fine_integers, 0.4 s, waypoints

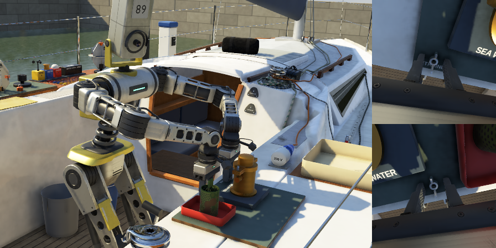R 464 -82 819, 0 0 -100, -2 -100 0, 38. L 462 108 820, 0 0 -100, 6 -100 0, 37. Base. Camera 1106 -1401 1485, -47 84 -27, 87 50 5
46374,-8191,81869,31403,-375,34,3756,46173,10771,81995,31381,871,-46,3664,0,0,0

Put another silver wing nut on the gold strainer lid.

46335,-8172,81485,31403,-376,54,3756,46153,10770,81629,31378,863,-28,3664,0,9,4
